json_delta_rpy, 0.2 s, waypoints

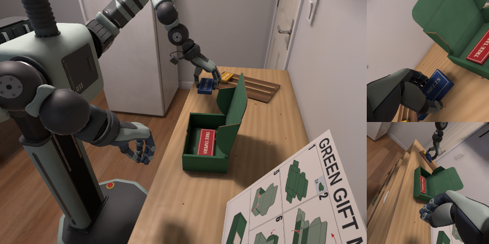R 408 -260 1030, 9 -1 -100, 56 83 4, 0, tips 11 36 103, 19 41 105, 4 43 105, -11 42 102. L 496 164 990, 1 1 -100, -100 0 -1, 45, tips 13 -11 105, 17 -68 105, 3 -68 105, -11 -69 102. Base. Camera 596 -592 1399, -20 78 -60, 97 22 -4

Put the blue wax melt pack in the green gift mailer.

{"right": {"position": {"x": 0.0, "y": -0.3, "z": 0.0}, "thumb": {"thumb_x": -0.5, "thumb_y": 1.8, "thumb_z": -0.6}, "index": {"index_x": -0.5, "index_y": -2.5, "index_z": -0.9}, "middle": {"middle_x": 0.1, "middle_y": -1.1, "middle_z": -0.5}, "ring": {"ring_x": 0.0, "ring_y": 0.3, "ring_z": 0.0}}, "left": {"position": {"x": -21.8, "y": -48.2, "z": -2.5}, "rotation": {"roll": -0.3, "pitch": 0.4, "yaw": 4.0}, "grip": 0.37, "thumb": {"thumb_x": 0.0, "thumb_y": -15.0, "thumb_z": -2.0}, "index": {"index_x": -0.1, "index_y": 8.7, "index_z": -0.8}, "middle": {"middle_x": 0.1, "middle_y": 5.6, "middle_z": -0.9}, "ring": {"ring_x": 0.1, "ring_y": 1.3, "ring_z": -0.1}}, "base": {"forward": 0.1, "left": 0.0, "turn_left": 0.0}}
